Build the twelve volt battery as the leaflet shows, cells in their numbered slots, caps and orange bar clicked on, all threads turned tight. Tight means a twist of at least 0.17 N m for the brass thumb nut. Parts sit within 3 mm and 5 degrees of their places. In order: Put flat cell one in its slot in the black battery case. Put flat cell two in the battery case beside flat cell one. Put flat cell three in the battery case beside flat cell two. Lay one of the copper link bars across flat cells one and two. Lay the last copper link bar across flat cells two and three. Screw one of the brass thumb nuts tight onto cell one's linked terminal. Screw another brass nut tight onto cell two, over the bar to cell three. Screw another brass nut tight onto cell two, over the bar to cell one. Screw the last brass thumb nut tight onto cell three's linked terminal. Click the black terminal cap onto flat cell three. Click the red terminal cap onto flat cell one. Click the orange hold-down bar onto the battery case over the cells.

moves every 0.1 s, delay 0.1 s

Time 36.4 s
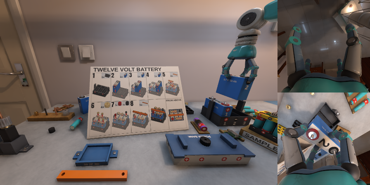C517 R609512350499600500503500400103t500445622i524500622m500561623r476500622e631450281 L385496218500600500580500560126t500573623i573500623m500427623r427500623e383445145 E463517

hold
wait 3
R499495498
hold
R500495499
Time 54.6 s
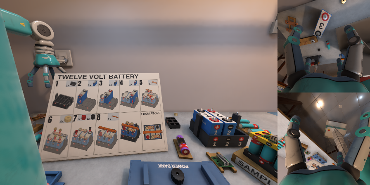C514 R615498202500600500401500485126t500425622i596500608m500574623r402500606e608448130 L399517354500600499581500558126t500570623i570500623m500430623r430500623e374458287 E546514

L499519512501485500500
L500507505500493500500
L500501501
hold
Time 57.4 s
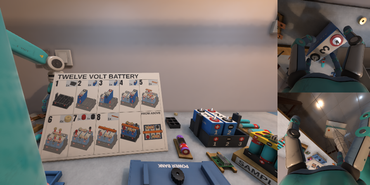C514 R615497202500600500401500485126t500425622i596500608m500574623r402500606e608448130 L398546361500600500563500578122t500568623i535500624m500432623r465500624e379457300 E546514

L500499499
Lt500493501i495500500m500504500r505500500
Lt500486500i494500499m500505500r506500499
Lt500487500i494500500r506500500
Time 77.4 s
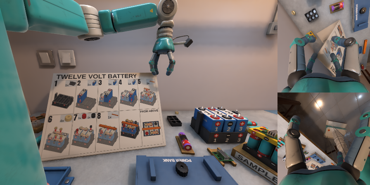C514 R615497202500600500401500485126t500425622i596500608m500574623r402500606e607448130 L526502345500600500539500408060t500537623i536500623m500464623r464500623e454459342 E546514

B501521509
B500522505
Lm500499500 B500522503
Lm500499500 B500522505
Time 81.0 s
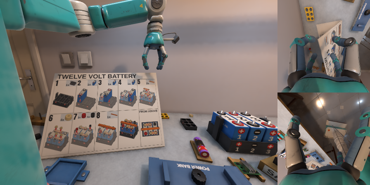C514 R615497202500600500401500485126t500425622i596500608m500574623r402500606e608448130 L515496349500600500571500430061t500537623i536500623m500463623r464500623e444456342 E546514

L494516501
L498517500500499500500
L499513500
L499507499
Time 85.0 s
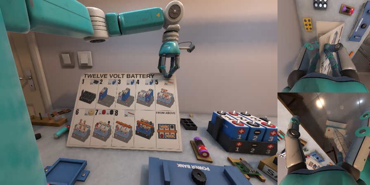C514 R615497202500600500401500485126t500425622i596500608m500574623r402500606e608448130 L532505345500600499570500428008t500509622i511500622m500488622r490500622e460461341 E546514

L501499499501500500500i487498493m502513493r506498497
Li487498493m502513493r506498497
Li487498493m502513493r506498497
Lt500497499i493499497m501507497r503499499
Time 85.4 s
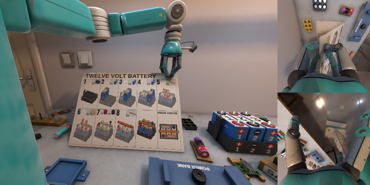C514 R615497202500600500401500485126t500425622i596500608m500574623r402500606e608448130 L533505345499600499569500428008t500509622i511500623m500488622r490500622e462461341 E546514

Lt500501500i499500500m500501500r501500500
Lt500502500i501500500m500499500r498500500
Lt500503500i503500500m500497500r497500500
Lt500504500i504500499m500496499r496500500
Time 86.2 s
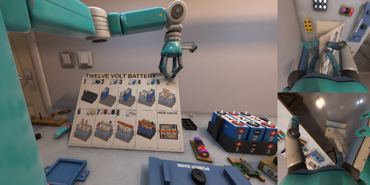C514 R615497202500600500401500485126t500425622i596500608m500574623r402500606e608448130 L533505345499600500570501428029t500521623i520500623m500479623r481500623e462461341 E546514

Li510500500
hold
hold
hold
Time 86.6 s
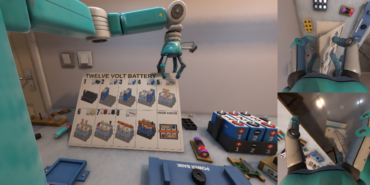C514 R615497202500600500401500485126t500425622i596500608m500574623r402500606e608448130 L533505345499600500570501428059t500536623i536500623m500464623r464500623e462461341 E546514

hold
L499491500
L498482500
L493470501500499499500e495485498
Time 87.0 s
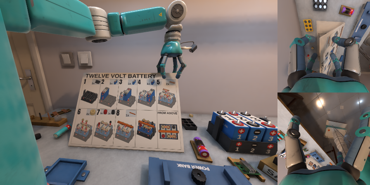C514 R615497202500600500401500485126t500425622i596500608m500574623r402500606e608448130 L533504345499600500570501428060t500537623i537500623m500464623r464500623e462461341 E546514

L485463503e489481498
L470466506500499500500
L457478510500499500500
L446491513500498500500
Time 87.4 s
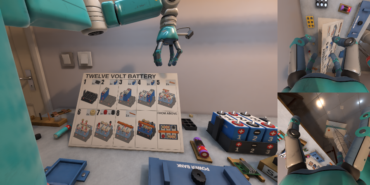C514 R615498202500600500401500485126t500425622i596500608m500574623r402500606e608448130 L527491346500600500570500429060t500537623i537500623m500464623r464500623e456454341 E546514

L439500514
L436503514500498500500
L436503515
L437504515500499501500
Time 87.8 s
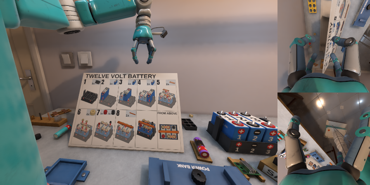C514 R615498202500600500401500485126t500425622i596500608m500574623r402500606e608448130 L502490352500600500572500431060t500537623i537500623m500464623r464500623e432454339 E546514

L438504515500498501500
L438504514
L437504514500498500500
L437504515
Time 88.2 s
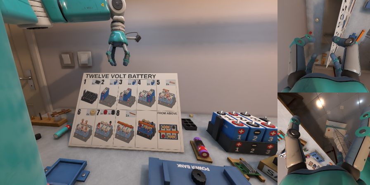C514 R615498202500600500401500485126t500425622i596500608m500574623r402500606e608448130 L479492358500600500574500432060t500537623i537500623m500464623r464500623e410453331 E546514

L437503515500499500500
L437503515500498500500
L437504515e476495473
L437504516500498501500
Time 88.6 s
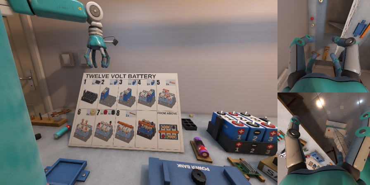C514 R615498202500600500401500485126t500425622i596500608m500574623r402500606e608448130 L448494366501600500575500434060t500537623i537500623m500464623r464500623e394449317 E546514

L438504515
L437504515500499501500
L437504515500499500500
L437507515500498500500
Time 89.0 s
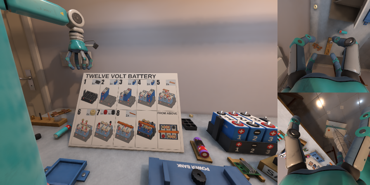C514 R615498202500600500401500485126t500425622i596500608m500574623r402500606e608448130 L421496372500600500577500436060t500537623i537500623m500464623r464500623e387448308 E546514

L439510515
L441517514500499501500
L444526513500498501500
L452537511
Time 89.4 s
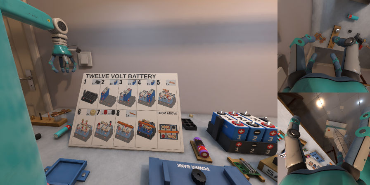C514 R615498202500600500401500485126t500425622i596500608m500574623r402500606e608448130 L395502379501600500578499438060t500537623i537500623m500464623r464500623e387448307 E546514

L459546510501499500500
L469553507501498500500
L479557505
L488556502500499501500
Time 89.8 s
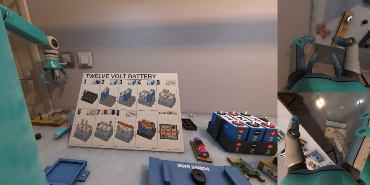C514 R615498202500600500401500485126t500425622i596500608m500574623r402500606e608448130 L377521383501600500580499440060t500537623i537500623m500464623r464500623e390452313 E546514

L494550501500499501500
L498536500500499500500
L500522500
L500510499
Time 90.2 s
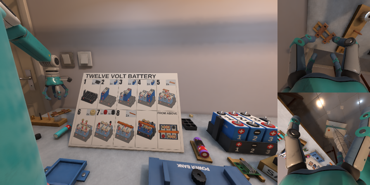C514 R615498202500600500401500485126t500425622i596500608m500574623r402500606e608448130 L374542384500600500581500441060t500537623i537500623m500464623r464500623e394459321 E546514

hold
hold
hold
hold
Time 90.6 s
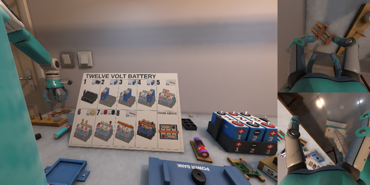C514 R615498202500600500401500485126t500425622i596500608m500574623r402500606e608448130 L374545384500600500581500441060t500537623i537500623m500464623r464500623e395460322 E546514

hold
L501499500
hold
hold
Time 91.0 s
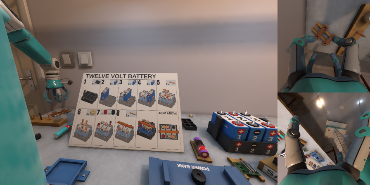C514 R615498202500600500401500485126t500425622i596500608m500574623r402500606e608448130 L374545384501600500581499441060t500537623i537500623m500464623r464500623e395460322 E546514

hold
Lt500510500i486500500m500490500r514500500
hold
Li487500500r512500500
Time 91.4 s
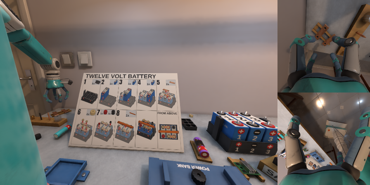C514 R615498202500600500401500485126t500425622i596500608m500574623r402500606e608448130 L374545384501600500581499441064t500539623i534500623m500462623r466500623e395460322 E546514

hold
Lr503500500
hold
hold
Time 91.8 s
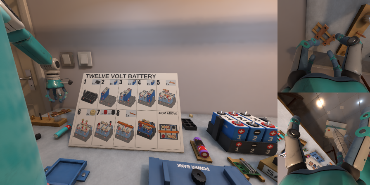C514 R615498202500600500401500485126t500425622i596500608m500574623r402500606e608448130 L374545384501600500581499441079t500546623i522500623m500454623r478500623e395460322 E546514

hold
hold
L501504501
L503511502
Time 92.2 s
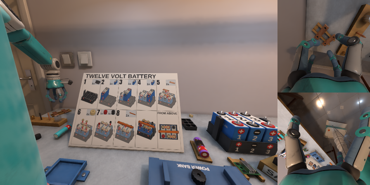C514 R615498202500600500401500485126t500425622i596500608m500574623r402500606e608448130 L374545384501600500581499441079t500546623i521500623m500454623r478500623e395460322 E546514

L505521505500499500500
L507529507
L507533507
L504531505
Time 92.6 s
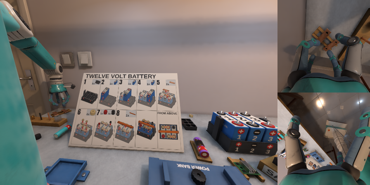C514 R615498202500600500401500485126t500425622i596500608m500574623r402500606e608448130 L376552386501600500581499442079t500546623i521500623m500454623r478500623e399465327 E546514

L502523502e511518509
L500514500501500501500
L500506500
hold
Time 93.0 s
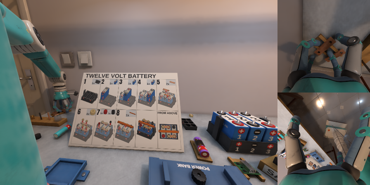C514 R615497202500600500401500485126t500425622i596500608m500574623r402500606e608448130 L378564388501600500581499442079t500546623i521500623m500454623r478500623e403473331 E546514

hold
Li501500500
hold
Li502500500
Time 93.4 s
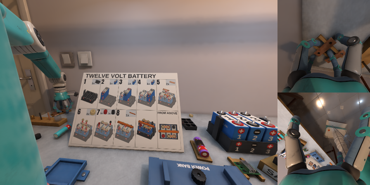C514 R615497202500600500401500485126t500425622i596500608m500574623r402500606e608448130 L378565388500600500581500442079t500546623i521500623m500454623r478500623e403473331 E546514

hold
Li502500501
Li501500501
hold
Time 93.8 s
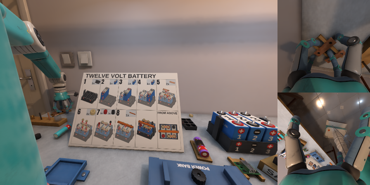C514 R615497202500600500401500485126t500425622i596500608m500574623r402500606e608448130 L378565388500600500581500442079t500546623i522500623m500454623r478500623e403473331 E546514

Li500500501
Lt500495500i495500500m500505500r505500500
Li494500500
Lt500495500i494500500m500505500r506500500
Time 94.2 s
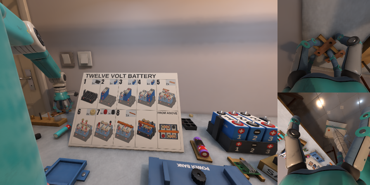C514 R615497202500600500401500485126t500425622i596500608m500574623r402500606e608448130 L378565388500600501581500442077t500545623i521500624m500455623r479500623e403473331 E546514

Lt500495500i494500500m500505500r506500500
Lt500495500i494500500m500505500r506500500
Lt500495500i496500499m500505500r502500499
Lt500498500i496500498m500502500r504500498
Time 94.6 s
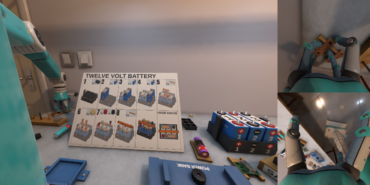C514 R615497202500600500401500485126t500425622i596500608m500574623r402500606e608448130 L378565388500600500581500442066t500539623i515500625m500461623r485500624e403473331 E546514

Lt500495499i491500495m500507499r509500495
Lt500492498i488500494m500511498r513500494
hold
hold
Lr511500495
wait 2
L500491499
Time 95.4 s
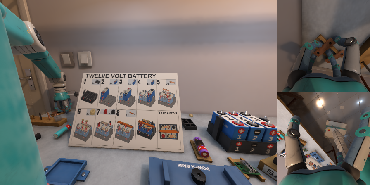C514 R615497202500600500401500485126t500425622i596500608m500574623r402500606e608448130 L378565388500600500581500442064t500538623i514500624m500461623r486500623e403473331 E546514

L502482499
L509468496500499500500
L518458492500498499500
L529452487500497499500
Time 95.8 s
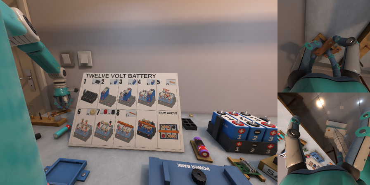C514 R615497202500600500401500485126t500425622i596500608m500574623r402500606e608448130 L380556386500600500582500443064t500538623i514500624m500461623r486500623e401466328 E546514

L539453484500497499500
L546456486500497500500
L550460489499497500500
L555465492
